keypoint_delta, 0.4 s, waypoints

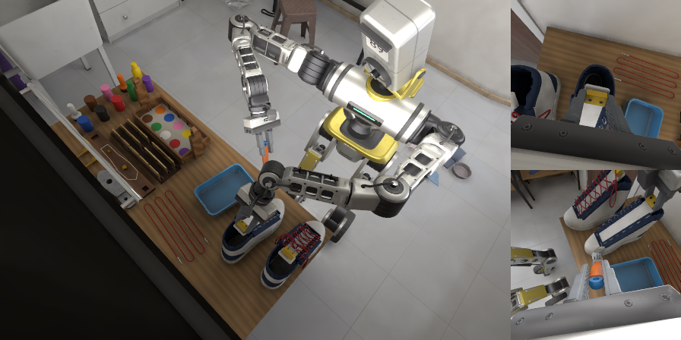R 81 869 558, 19 77 -61, -81 -22 -54, 21. L 13 898 316, -32 89 -32, -71 0 71, 35. Base. Camera 1859, 5 87 49, 100 -5 0

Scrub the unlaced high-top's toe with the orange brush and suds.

R504496490475502495511510517 L500500500525500476476500524 B500500500
